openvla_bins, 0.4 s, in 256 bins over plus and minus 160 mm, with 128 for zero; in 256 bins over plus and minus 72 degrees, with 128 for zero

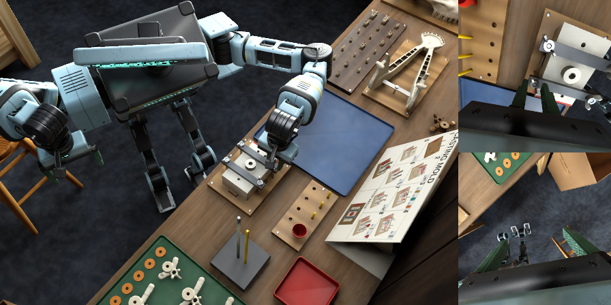R -398 46 1057, 1 52 85, -89 39 -23, 110. L 143 34 1249, 1 52 86, -83 -48 30, 26. Base. Camera 1201, -1 -52 -85

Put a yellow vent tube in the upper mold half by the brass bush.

128 128 128 128 128 128 255 148 128 97 128 127 127 51 128 128 128
